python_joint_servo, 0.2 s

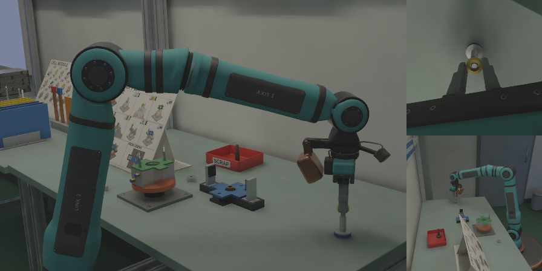R joints 38 8 99 0 73 -162, 588 -411 81, 0 0 -100, -83 -56 0, 27. Camera -416 -1111 584, 62 74 -26, 76 -65 -4
arm.servo_j([0.663, 0.138, 1.725, 0.001, 1.273, -2.823])
arm.gripper.move(0.027)

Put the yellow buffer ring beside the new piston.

arm.servo_j([0.663, 0.141, 1.734, 0.001, 1.261, -2.823])
arm.gripper.move(0.000)
